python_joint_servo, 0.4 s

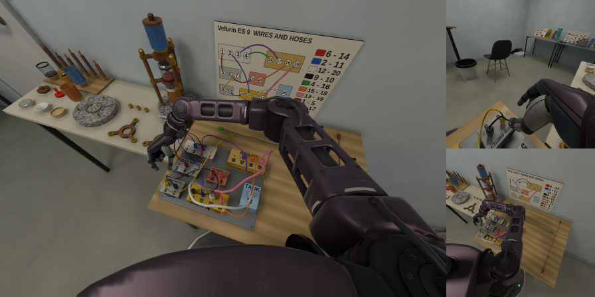R joints 74 7 -93 78 120 -58 -22, 367 165 109, -55 0 -84, 1 100 0, 16, tips 13 19 104, 13 58 105, 6 37 62, -8 34 56, -18 33 50. Torso joints 652. Base. Head -5 57. Camera 121 -7 579, 54 -4 -84, -8 -100 0
arm.servo_j([1.292, 0.117, -1.624, 1.358, 2.093, -1.004, -0.385])
arm.gripper.move(0.016)
arm.move_thumb(0.013, 0.019, 0.104)
arm.move_index(0.013, 0.058, 0.105)
arm.move_middle(0.006, 0.037, 0.062)
arm.move_ring(-0.008, 0.034, 0.056)
arm.move_little(-0.018, 0.033, 0.050)
torso.move(0.652)
base.move(0.000, 0.000, 0.000)
head.move(-0.084, 0.999)

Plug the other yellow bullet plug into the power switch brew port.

arm.servo_j([1.488, 0.166, -1.702, 1.602, 1.898, -0.828, -0.204])
arm.gripper.move(0.015)
arm.move_thumb(0.013, 0.020, 0.104)
arm.move_ring(-0.008, 0.033, 0.056)
arm.move_little(-0.018, 0.032, 0.049)
torso.move(0.651)
head.move(-0.086, 0.999)
